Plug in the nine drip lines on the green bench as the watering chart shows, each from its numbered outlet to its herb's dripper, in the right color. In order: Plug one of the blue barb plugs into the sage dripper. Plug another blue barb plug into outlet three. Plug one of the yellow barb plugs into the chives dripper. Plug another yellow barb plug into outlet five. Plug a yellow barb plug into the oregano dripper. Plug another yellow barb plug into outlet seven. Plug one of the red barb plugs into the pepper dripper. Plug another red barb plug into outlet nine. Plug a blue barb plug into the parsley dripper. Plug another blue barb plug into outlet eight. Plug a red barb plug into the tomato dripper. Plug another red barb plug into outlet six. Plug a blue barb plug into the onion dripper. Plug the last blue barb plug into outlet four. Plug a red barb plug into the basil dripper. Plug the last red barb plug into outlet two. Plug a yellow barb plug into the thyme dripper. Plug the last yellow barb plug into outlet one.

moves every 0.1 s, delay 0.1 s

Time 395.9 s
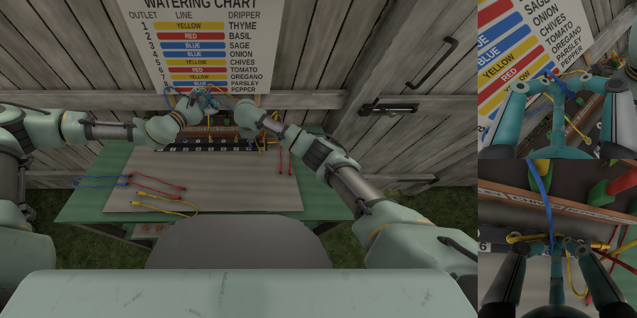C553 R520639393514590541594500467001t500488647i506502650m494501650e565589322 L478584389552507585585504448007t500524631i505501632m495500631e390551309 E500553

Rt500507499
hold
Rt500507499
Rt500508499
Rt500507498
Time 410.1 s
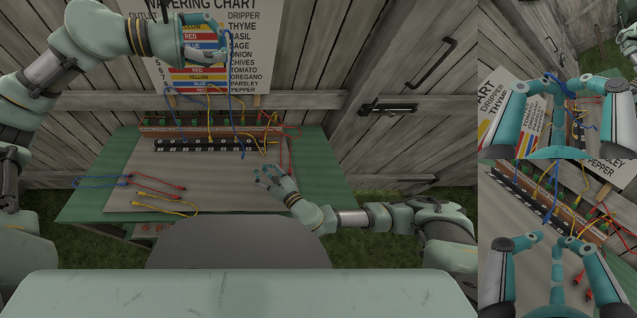C553 R530631341455520587589507544017t500466647i507504647m493503646e623599281 L498533356596517521521503402007t500524631i505501632m495500631e388552308 E500553

hold
hold
hold
hold
hold
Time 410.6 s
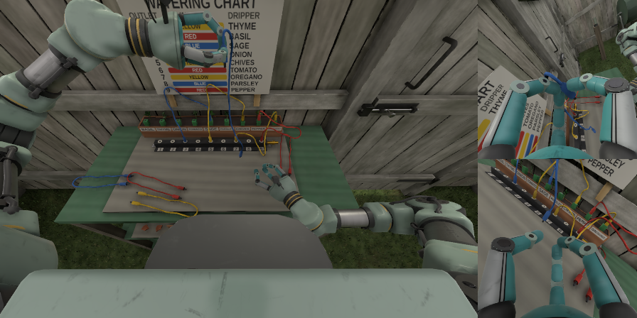C553 R530631341455520587589507544017t500466647i507504647m493503646e623599281 L498533356596517521521503402007t500524631i505501632m495500631e388552308 E500553

hold
hold
hold
hold
hold
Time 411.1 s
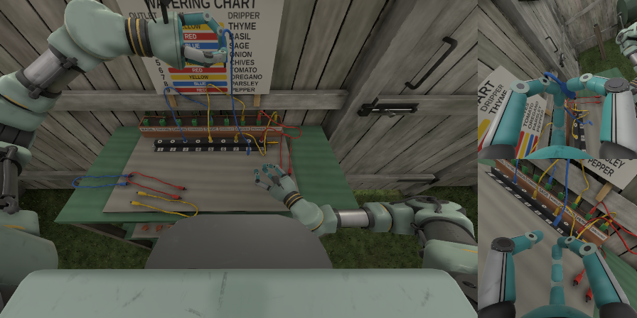C553 R530631341455520587589507544017t500466647i507504647m493503646e623599281 L498533356596517521521503402007t500524631i505501632m495500631e388552308 E500553

hold
hold
hold
hold
hold
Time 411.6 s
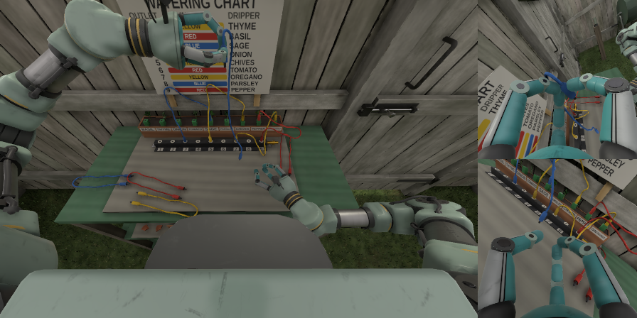C553 R530631341455520587589507544017t500466647i507504647m493503646e623599281 L498533356596517521521503402007t500524631i505501632m495500631e388552308 E500553

hold
hold
hold
hold
hold
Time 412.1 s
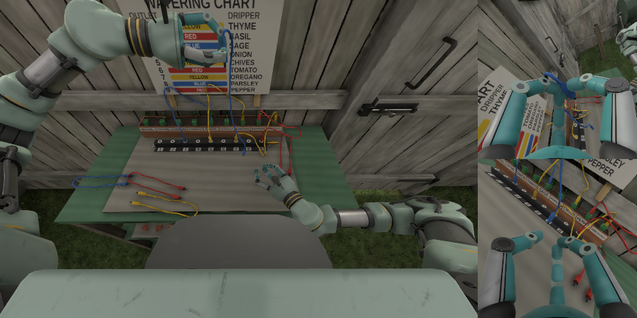C553 R530631341455520587589507544017t500466647i507504647m493503646e623599281 L498533356596517521521503402007t500524631i505501632m495500631e388552308 E500553

hold
hold
hold
hold
hold
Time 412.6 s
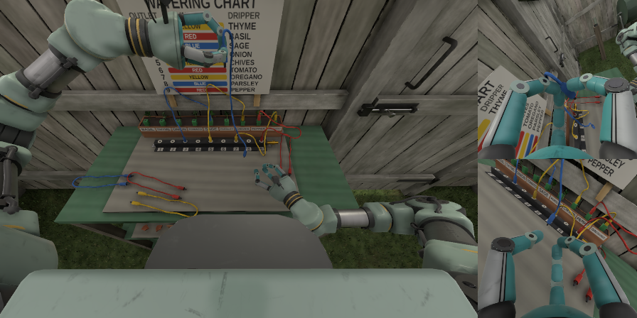C553 R530631341455520587589507544017t500466647i507504647m493503646e623599281 L498533356596517521521503402007t500524631i505501632m495500631e388552308 E500553

hold
hold
hold
hold
hold
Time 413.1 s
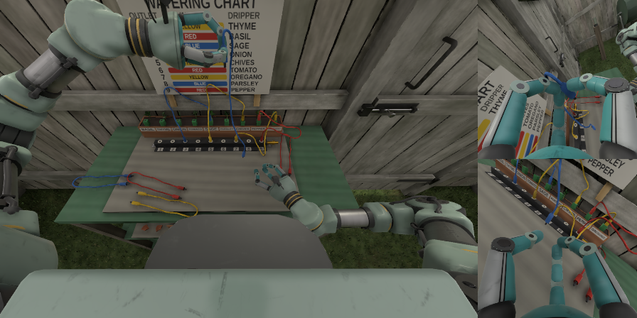C553 R530631341455520587589507544017t500466647i507504647m493503646e623599281 L498533356596517521521503402007t500524631i505501632m495500631e388552308 E500553

hold
R493501510498499500500
R486502520496499501500
R480503530495498501500
R478504534494498501500
R477504535494498501500
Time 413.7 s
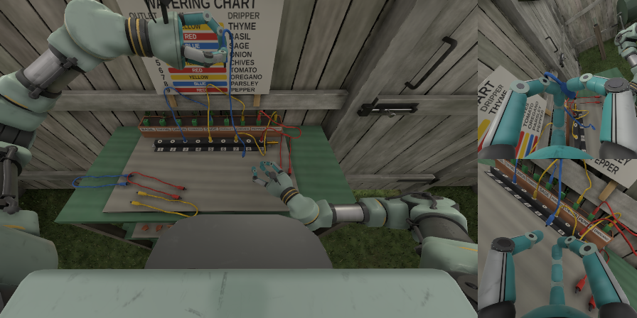C553 R527632345454522586589509545017t500466647i507504647m493503646e620599285 L498533356596517521521503402007t500524631i505501632m495500631e388552308 E500553

R478504533494498501500
R483502524
R491500514
R496499505
hold
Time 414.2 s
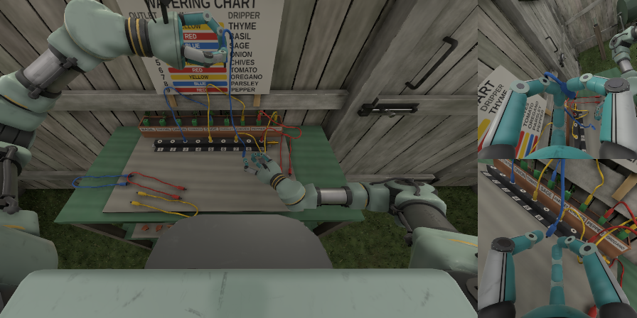C553 R520634356452527584588513546017t500466647i507504647m493503646e614598294 L498533356596517521521503402007t500524631i505501632m495500631e388552308 E500553

hold
hold
R496501508499500500500
R492503516
R489504521
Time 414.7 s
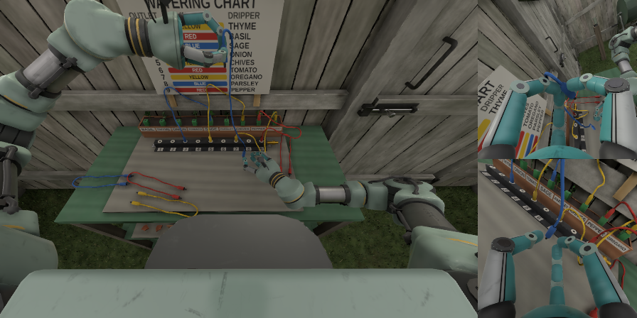C553 R519634358452527584588513546017t500466647i507504647m493503646e613598295 L498533356596517521521503402007t500524631i505501632m495500631e388552308 E500553

R488504520
R491503516
R492502511
R496502507
R497501504
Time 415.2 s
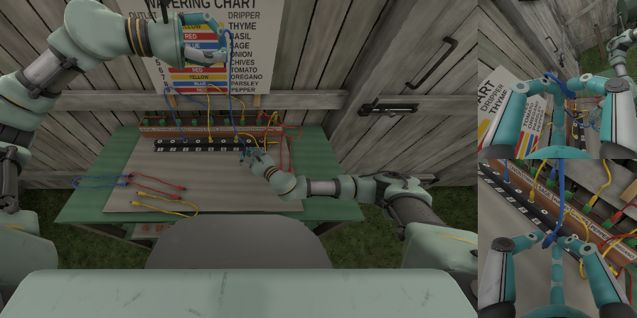C553 R515636365452528583588513546017t500466647i507504647m493503646e609598299 L498533356596517521521503402007t500524631i505501632m495500631e388552308 E500553

hold
hold
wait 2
R499498498t500505500i496498500m503499501
R498498498
Rt500505500
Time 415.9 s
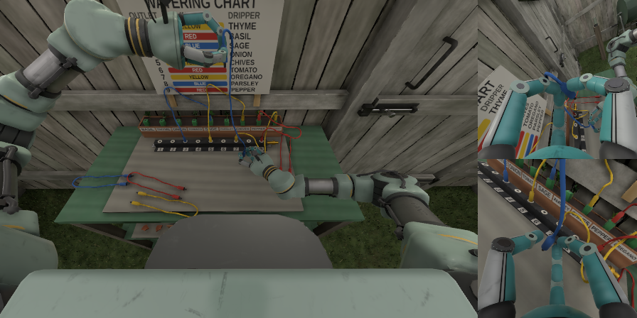C553 R515636366452528583588513546017t500466647i507504647m493503646e608598300 L498533356596517521521503402007t500524631i505501632m495500631e388552308 E500553

R499498498t500505500
Rt500505500
Rt500505500
Rt500505500
Rt500507497i487493492m512494493
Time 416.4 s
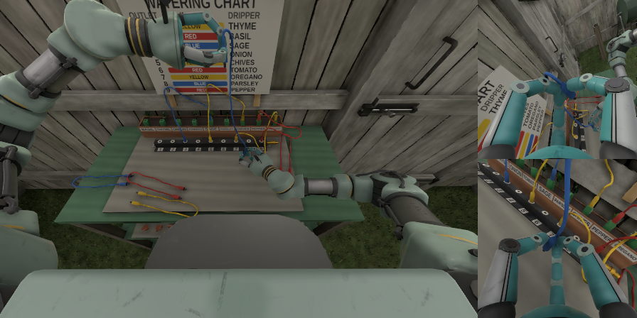C553 R514636366452528583588513546010t500475647i507503648m493503648e607598300 L498533356596517521521503402007t500524631i505501632m495500631e388552308 E500553

Rt500521489i471484476m528485477
Rt500532480i460478457m539478459
Rt500534478i458477451m541478453
Ri459478452
Rm540478454
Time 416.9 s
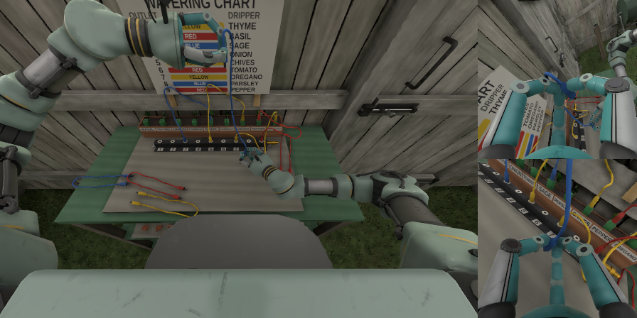C553 R514636366452528583588513546005t500478645i505501647m495501646e607598300 L498533356596517521521503402007t500524631i505501632m495500631e388552308 E500553

hold
hold
R501496503499504501500 L499512501498499500500
R502494507499509502500 L497527504495498499500
R504493513498515501500 L493546510492495494500
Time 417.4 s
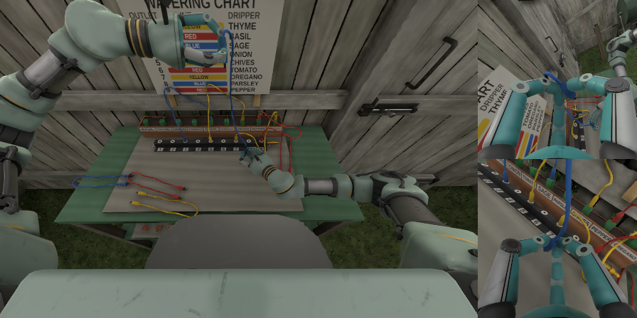C553 R514636366454528584589514544004t500479645i505501647m495502646e607598300 L498534356596517522522503402007t500524631i505501632m495500631e388553308 E500553

R505494517497519498500 L490558514491492488500
R507496522497521495500 L487565518492486482500e491558479
R508498524497522491500 L485563520493481479500
R508501525498522488500 L487552517495480482500
R508502525498522487500 L491537512497482486500
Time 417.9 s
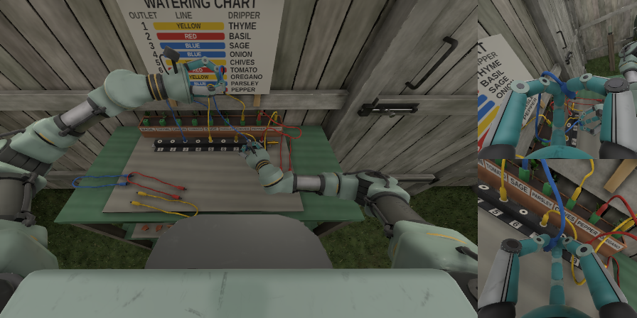C553 R518635374477532592597510521004t500479645i505501647m495502646e600602302 L494556363594503535535487407007t500524631i505501632m495500631e385569302 E500553

R509502525499518488500 L497524507498486490500
R509502525499514491500 L497517505499487493500e493449506
R509501525500510493500 L494517507499485494500e500449511
R508500525500507495500 L490521512498480496500
R505500522 L487526517497474499500
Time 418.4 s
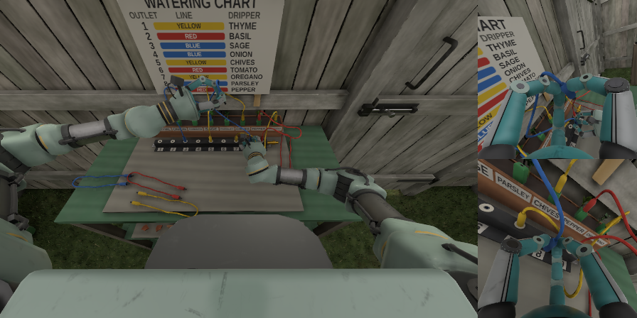C553 R521636384501535594600497500004t500479645i505501647m495502646e588605306 L492566367585492552550479416007t500524631i505501632m495500631e382562300 E500553

R502499520 L486530520496469503500
R500499516500501499500 L485531523496465509500
R498498512 L483532526495463515500
R498499508 L482530528495463522500
R499498505 L481527530494464527500
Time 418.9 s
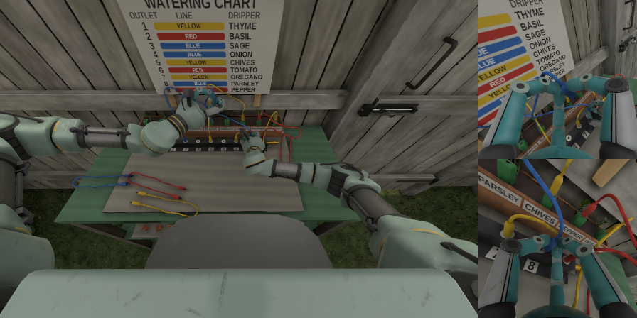C553 R522636391504535593600494498004t500479645i505501647m495502646e584603309 L485577377558499582580480443007t500524631i505501632m495500631e387554307 E500553

L481520530494470526500
R500498501 L482513528495478521500
L487506521497487513500
L492502512498493507500
hold
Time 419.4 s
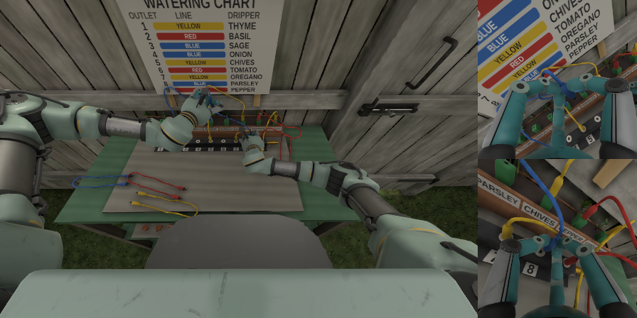C553 R521636393504535593600494498004t500479645i505501647m495502646e582603310 L477585388527516595596503473007t500524631i505501632m495500631e398549315 E500553

hold
hold
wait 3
L502499499
hold
hold
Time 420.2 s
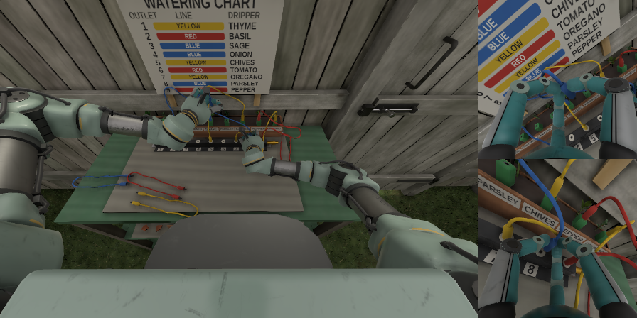C553 R521636393504535593600494498004t500479645i505501647m495502646e583603310 L477585389524517595597504474007t500524631i505501632m495500631e399549316 E500553

hold
R498502498501500501500
R496504497
R496507498
R498507500501500501500
R500507501
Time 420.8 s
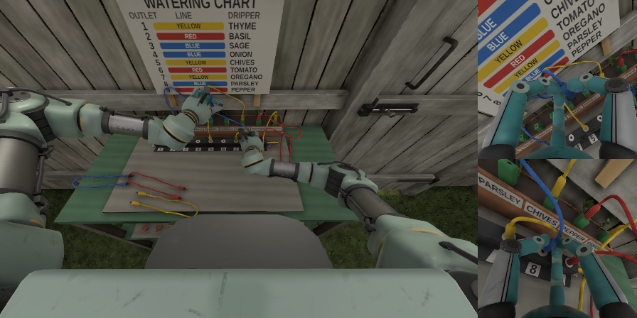C553 R520637392504535594600495498004t500479645i505501647m495502646e582604310 L477585389524517595597504475007t500524631i505501632m495500631e400549316 E500553

R501506500
hold
hold
hold
R501503499
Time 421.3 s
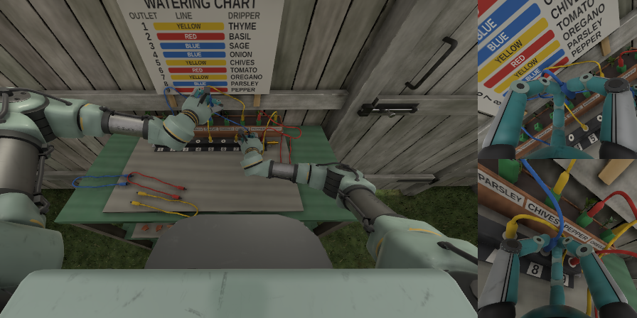C553 R520639393504534594600496497004t500479645i505501647m496502646e581604310 L477585389525517595597504474007t500524631i505501632m495500631e400549317 E500553

R501504499
hold
hold
hold
R501503498
hold
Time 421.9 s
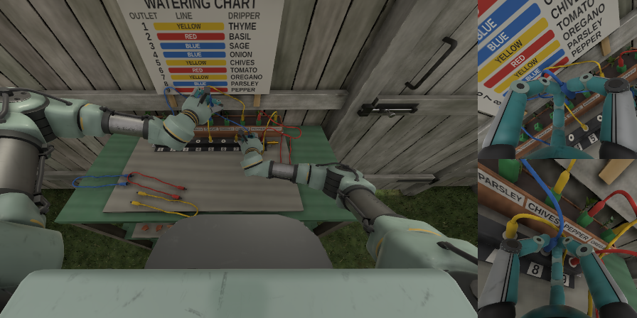C553 R520640393504534594600496497004t500479645i505501647m496502646e581604310 L477585389525517595597504474007t500524631i505501632m495500631e400549317 E500553

R500503497
R500504498
R500504497
hold
R501503498
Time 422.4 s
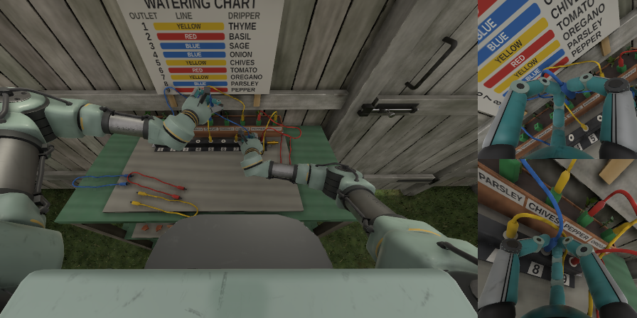C553 R520640393504534594600496497004t500479645i505501647m496502646e581605310 L477585389525517595597504474007t500524631i505501632m495500631e400549317 E500553

hold
R501503499
hold
hold
hold
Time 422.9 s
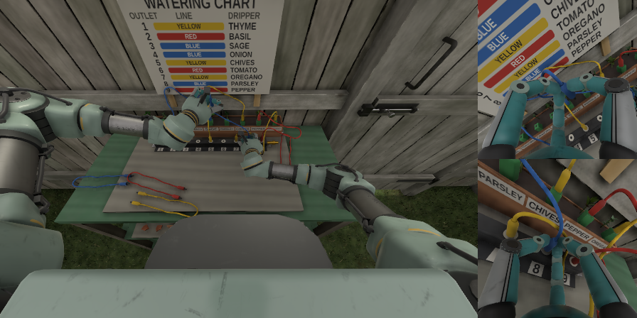C553 R520640393504534594600496497004t500479645i505501647m496502646e581605310 L477585389525517595597504474007t500524631i505501632m495500631e400549317 E500553

hold
R501501498
R501500498
R501499498
hold
hold
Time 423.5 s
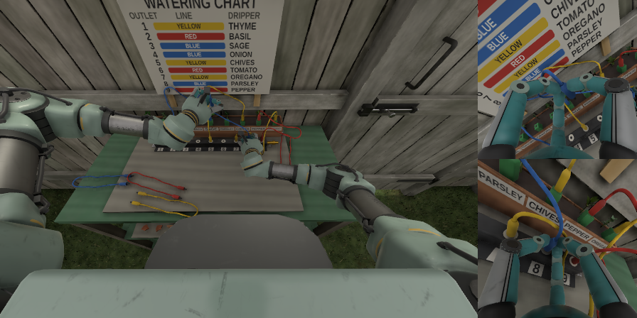C553 R520640393504534594600496497004t500479645i505501647m496502646e581605309 L477585389525517595597504474007t500524631i505501632m495500631e400549317 E500553

hold
Rt500497498i486494490m511494491
Rt500480499i502503500m499501499
R500500499t500482498
Rt500480499
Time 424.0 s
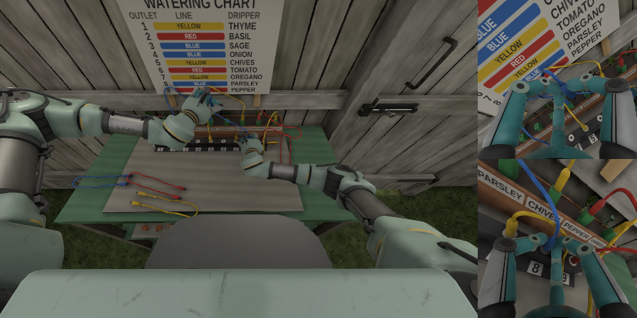C553 R520640392504534594600496497013t500468644i507501647m494502646e581605309 L477585389525517595597504474007t500524631i505501632m495500631e400549316 E500553

Rt500498502
Rt500505503
Rt500509503
hold
hold
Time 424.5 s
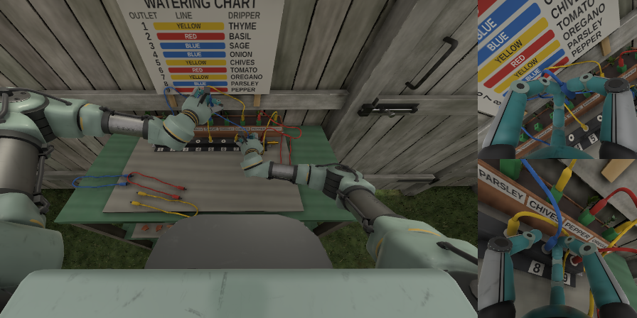C553 R520640392504534594600496498018t500464646i508503647m494504646e581605309 L477585389525517595597504474007t500524631i505501632m495500631e400549316 E500553

Rt500501500
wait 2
R502497498496502501500
R503496498491504503500
R503494498481508505500e494482515
R502493499473511507500e488475521
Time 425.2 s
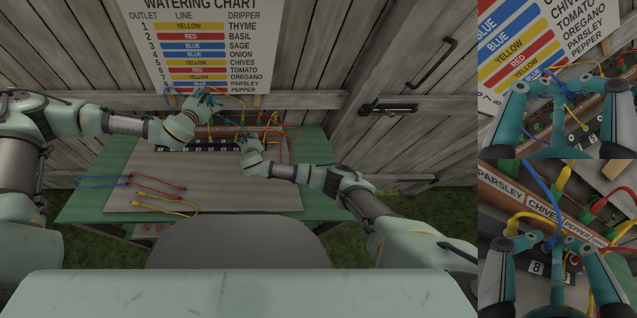C553 R520640392505537593600497496017t500466647i508503647m494503646e581605309 L477585389525517595597504474007t500524631i505501632m495500631e400549316 E500553

R500492499467514508500
R499493500463515508500
R498493500462515508500
R497494500463515508500
R496495500468513508500
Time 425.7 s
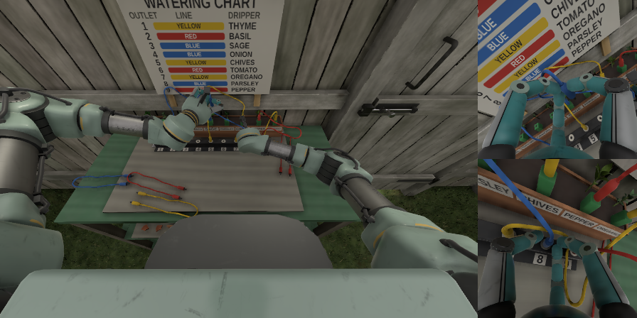C553 R521639392514571569598501479017t500466647i508503647m494503646e575596317 L477585389524517595597504475007t500524631i505501632m495500631e400549316 E500553

R496496499475510507500
R497497499484506505500
hold
hold
hold
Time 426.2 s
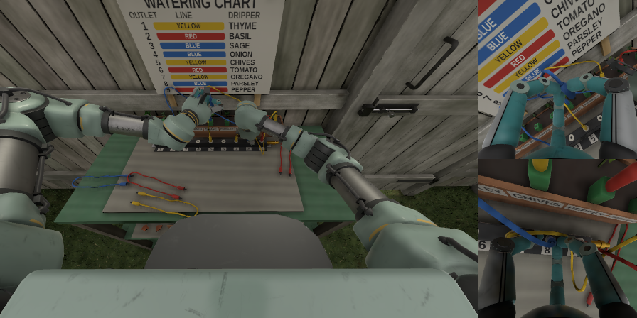C553 R520639392514590542594501467017t500466647i508503647m494503646e566589322 L477585389525517595597504474007t500524631i505501632m495500631e400549316 E500553

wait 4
R501498498
R502498498
hold
hold
hold
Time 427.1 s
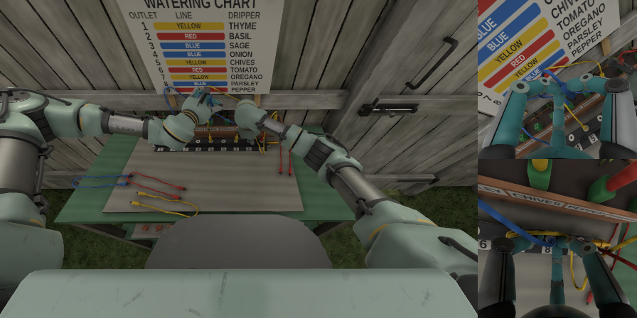C553 R520639392514590541594501467017t500466647i508503647m494503646e566588322 L477585389525517595597504474007t500524631i505501632m495500631e400549316 E500553

R500498499t500504500i495498500m503499501
Rt500505500
Rt500505500i494497499m504498500
Rt500505500i493497498m506497499
Rt500505500
Rt500505500
